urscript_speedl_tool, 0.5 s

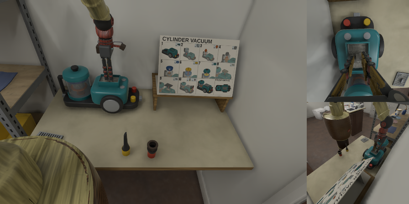R -200 515 799, 0 100 0, 3 0 -100, 24. Camera 703, 5 65 76, 100 -8 0

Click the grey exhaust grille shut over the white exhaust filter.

speedl(in_tool([-0.103, 0.126, -0.058, 0.01, 0.00, 0.07]), a=5)
rq_move(203)
